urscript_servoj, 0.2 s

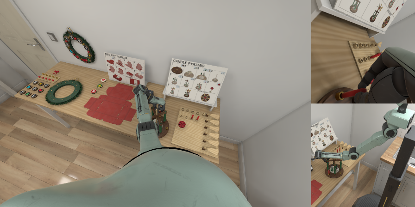R joints -29 37 50 -42 -103 80, 627 152 103, -27 -22 -94, 49 -87 6, 0, tips 19 43 148, 22 68 150, 8 54 76, -13 52 68. Torso joints 784. Base. Camera 100 22 936, 57 18 -80, 30 -95 0
servoj([-0.5136, 0.6385, 0.8718, -0.7271, -1.8008, 1.3926])
rq_move(255)
set_thumb([0.019, 0.043, 0.148])
set_index([0.022, 0.068, 0.150])
set_middle([0.008, 0.054, 0.076])
set_ring([-0.013, 0.052, 0.068])
set_torso([0.784])
set_base([0.000, 0.000, 0.0000])

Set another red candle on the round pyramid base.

servoj([-0.5168, 0.6282, 0.8879, -0.7362, -1.8024, 1.3963])
set_thumb([0.022, 0.057, 0.144])
set_index([0.024, 0.055, 0.145])
